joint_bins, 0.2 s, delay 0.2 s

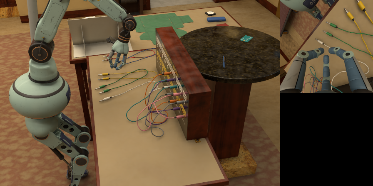R joints 7 17 109 -8 68 -17, 345 -80 165, -38 -10 -92, 89 22 -39, 15, tips 0 -15 146, 14 8 147, -14 8 147. Torso joints 278. Base. Camera 234 -1627 1085, 12 80 -58, 98 -18 -4

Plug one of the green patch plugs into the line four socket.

113 155 118 124 136 138 28 128 128 128 128 128 128 128 128 128 128 128 128 128
